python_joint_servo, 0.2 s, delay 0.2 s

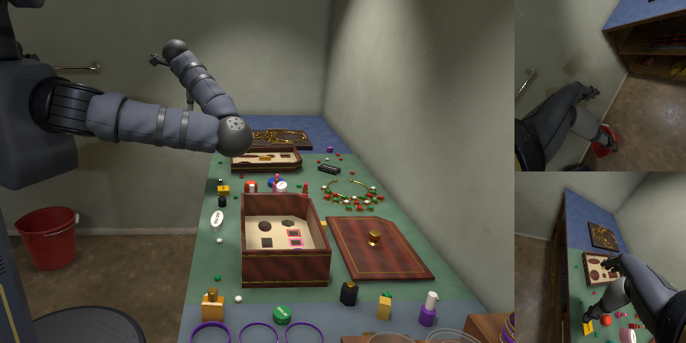R joints 67 56 -42 130 61 -102 57, 474 -228 1002, 5 0 -100, 100 0 5, 96, tips 15 -12 123, 21 106 124, 4 106 125, -13 107 122, -28 104 102. L joints -5 66 38 130 72 -96 23, 395 413 972, 0 0 -100, -100 0 0, 96, tips 15 12 123, 21 -106 124, 4 -106 125, -13 -107 122, -28 -104 102. Torso joints 594. Base. Camera -413 -937 1290, 80 45 -39, 50 -86 2
right.servo_j([1.176, 0.971, -0.732, 2.270, 1.058, -1.782, 0.994])
right.gripper.move(0.096)
right.move_thumb(0.015, -0.012, 0.123)
right.move_index(0.021, 0.106, 0.124)
right.move_middle(0.004, 0.106, 0.125)
right.move_ring(-0.013, 0.107, 0.122)
right.move_little(-0.028, 0.104, 0.102)
left.servo_j([-0.085, 1.150, 0.657, 2.260, 1.257, -1.676, 0.401])
left.gripper.move(0.096)
left.move_thumb(0.015, 0.012, 0.123)
left.move_index(0.021, -0.106, 0.124)
left.move_middle(0.004, -0.106, 0.125)
left.move_ring(-0.013, -0.107, 0.122)
left.move_little(-0.028, -0.104, 0.102)
torso.move(0.594)
base.move(0.000, 0.000, 0.000)

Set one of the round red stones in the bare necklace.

right.servo_j([1.175, 0.972, -0.731, 2.270, 1.060, -1.781, 0.994])
left.servo_j([-0.085, 1.151, 0.654, 2.261, 1.256, -1.675, 0.403])
base.move(0.115, -0.008, -0.148)
